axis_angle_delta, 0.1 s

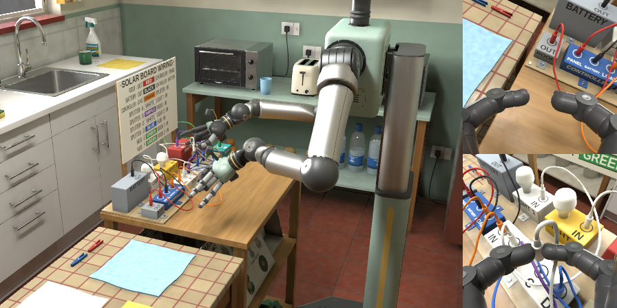R 656 -52 144, 61 66 -45, 73 -68 -1, 5, tips 0 -14 130, 23 88 141, 0 9 131, -23 88 141. L 501 296 153, 80 12 -59, 26 -95 15, 20, tips 0 20 129, 23 -100 131, 0 -18 131, -23 -102 129. Base. Camera -149 1865 947, 30 -88 -37, -95 -32 1

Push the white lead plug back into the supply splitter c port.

right position: -0.6 -1.5 0.6; rotation: 0.67 0.24 -0.70 2.1; gripper: 0.0; thumb: 0.0 0.8 -0.5; index: 0.0 0.0 0.0; middle: 0.0 -1.1 -0.7; ring: 0.0 0.1 0.0
left position: 1.7 -5.1 -0.4; rotation: -0.24 0.97 -0.01 5.6; gripper: 2.0; thumb: 0.0 0.0 0.0; index: 0.0 -0.3 -0.3; middle: 0.0 0.0 0.0; ring: 0.0 0.0 0.0
base: 0.0 0.0 0.0
